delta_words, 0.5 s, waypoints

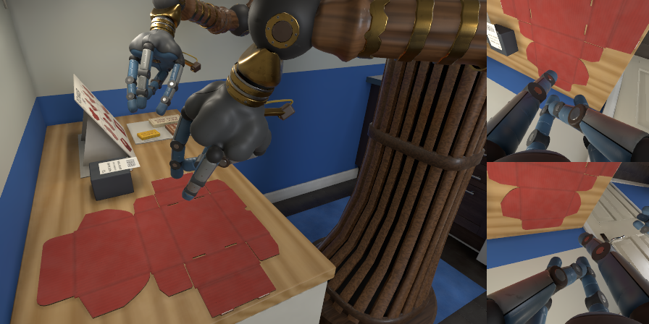R -221 208 692, -11 78 -62, -5 -62 -78, 0, tips 0 26 162, 32 5 189, -1 35 190, -33 4 190. L -71 259 443, -42 87 28, 89 45 -7, 0, tips 0 -27 161, 32 -5 190, -1 -35 190, -32 -4 190. Base. Camera 1382, 1 46 89, 100 -1 0

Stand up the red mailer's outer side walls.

R left 23 down 56 away 93 tipaway 6 cw 18 tipright 18t500501499i500500500m500497499r500500500 L down 5t500498498i500500500m500502499r500500500 B500500500
